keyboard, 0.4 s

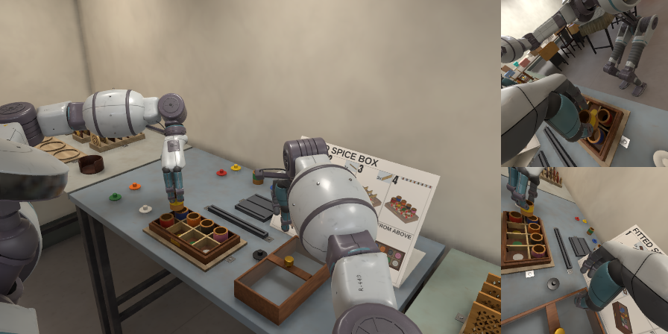R 90 566 891, 0 100 1, -7 -1 100, 52, tips 21 22 154, 34 94 155, 9 94 155. L -226 585 1050, 1 100 0, -22 0 98, 34, tips 21 -30 153, 30 -84 155, 6 -85 154. Base. Camera 1511, 0 43 90, 100 -1 0

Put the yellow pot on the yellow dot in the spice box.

L> d12 f9 s48 e7 x15
